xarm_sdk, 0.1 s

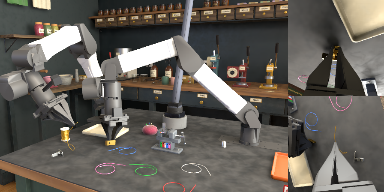R 435 -154 967, -17 55 -82, 96 -9 -26, 0. L 289 -122 873, 13 11 -98, -80 60 -4, 10. Camera 975 381 1179, -87 -47 -18, -47 88 0
right.set_servo_cartesian([434.5, -154.1, 967.2, -162.6, -31.3, 75.6])
right.set_gripper_position(0)
left.set_servo_cartesian([289.2, -121.5, 873.1, -177.9, 9.8, -126.3])
left.set_gripper_position(118)

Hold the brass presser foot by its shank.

right.set_servo_cartesian([434.5, -154.0, 967.2, -162.7, -31.4, 75.6])
left.set_servo_cartesian([289.2, -121.4, 873.1, -177.9, 9.8, -126.3])
left.set_gripper_position(5)
